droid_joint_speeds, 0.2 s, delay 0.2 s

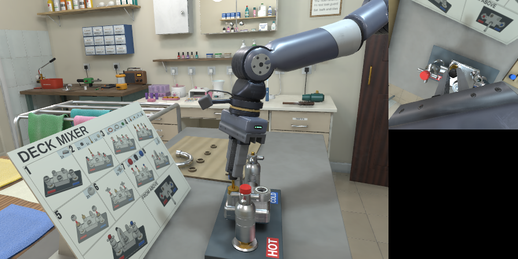R joints -35 53 48 2 68 -9, 581 373 153, 14 14 -98, 69 -73 0, 19. Torso joints 529. Base. Camera 446 941 416, 35 -89 -28, -93 -35 -4

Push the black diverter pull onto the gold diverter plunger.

[0.00, 0.01, 0.04, -0.01, -0.06, 0.00, 1.00, -0.001, 0.000, 0.000, 0.00]
